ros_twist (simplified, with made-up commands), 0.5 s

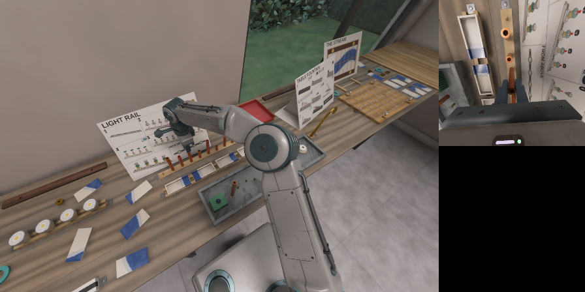R 37 645 126, 0 -1 -100, 0 100 -1, 15. Base. Head 60 54. Camera -40 214 717, 29 51 -81, 87 -50 0

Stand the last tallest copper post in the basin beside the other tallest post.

twist: {linear: {x: 0.001, y: -0.002, z: 0.039}, angular: {x: 0.00, y: 0.00, z: 0.00}}
gripper: {position: 0.009}
cmd_vel: {linear: {x: 0.000, y: 0.000}, angular: {z: 0.000}}
head: {pan: 0.00, tilt: 0.00}
